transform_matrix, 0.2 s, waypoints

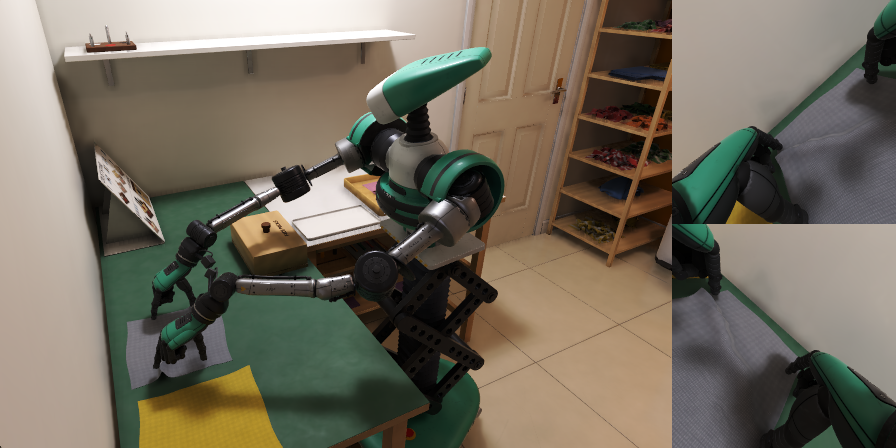R 719 -97 24, 2 0 -100, 99 14 2, 61, tips 15 -5 124, 15 99 125, 6 44 74, -10 40 66, -21 39 60. L 729 110 31, 9 0 -100, -99 8 -9, 61, tips 15 5 125, 15 -100 126, 6 -44 74, -10 -40 67, -21 -39 60. Base. Camera 734 998 815, -36 -81 -47, -91 41 0
right matrix: -0.135 0.991 0.021 0.719 0.991 0.135 0.000 -0.097 -0.003 0.021 -1.000 0.024; gripper: 0.061; thumb: 0.015 -0.005 0.124; index: 0.015 0.099 0.125; middle: 0.006 0.044 0.074; ring: -0.010 0.040 0.066; little: -0.021 0.039 0.060
left matrix: -0.079 -0.993 0.089 0.729 -0.997 0.080 0.003 0.110 -0.010 -0.088 -0.996 0.031; gripper: 0.061; thumb: 0.015 0.005 0.125; index: 0.015 -0.100 0.126; middle: 0.006 -0.044 0.074; ring: -0.010 -0.040 0.067; little: -0.021 -0.039 0.060
base: 0.000 0.000 0.000

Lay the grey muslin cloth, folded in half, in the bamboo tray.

right matrix: -0.127 0.992 0.014 0.719 0.992 0.127 0.001 -0.095 -0.001 0.014 -1.000 0.024; gripper: 0.062; thumb: 0.015 -0.006 0.124
left matrix: -0.070 -0.990 0.123 0.735 -0.998 0.070 -0.004 0.110 -0.005 -0.122 -0.992 0.032; gripper: 0.062; middle: 0.006 -0.044 0.075
